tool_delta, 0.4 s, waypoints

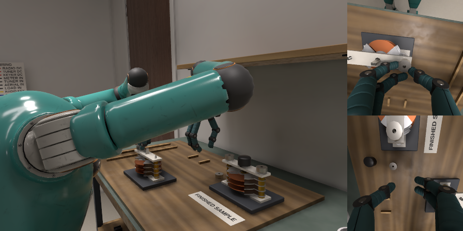R 90 219 792, 0 100 0, -84 0 -54, 40, tips 0 -29 145, 12 28 147, -12 27 146. L -121 229 870, 1 100 -1, -57 1 82, 8, tips 0 15 144, 12 -20 147, -12 -2 141. Base. Camera 346, -1 15 99, 100 4 0

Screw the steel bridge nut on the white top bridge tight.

R514479530500500490501t500500500i500500500m500500500 L501500486500500491503t500502500i500498500m500498500
